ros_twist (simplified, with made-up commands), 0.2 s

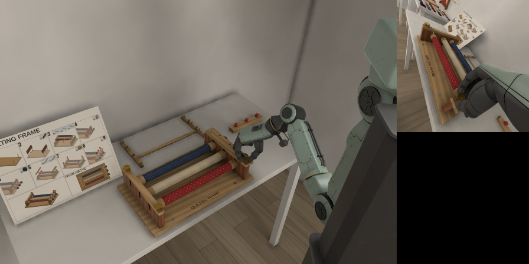R 402 251 946, 0 4 -100, 18 98 4, 13, tips 17 39 148, 31 73 149, 8 71 149, -13 49 72. Base. Camera -599 397 1871, 77 4 -63, 8 -100 4

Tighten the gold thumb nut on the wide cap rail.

twist: {linear: {x: -0.001, y: -0.002, z: 0.001}, angular: {x: 0.00, y: -0.01, z: -0.70}}
gripper: {position: 0.000}
thumb: {thumb_x: 0.005, thumb_y: 0.003, thumb_z: -0.002}
index: {index_x: 0.000, index_y: 0.000, index_z: 0.000}
middle: {middle_x: 0.000, middle_y: 0.000, middle_z: 0.000}
ring: {ring_x: 0.000, ring_y: 0.003, ring_z: -0.009}
cmd_vel: {linear: {x: 0.000, y: 0.000}, angular: {z: 0.00}}
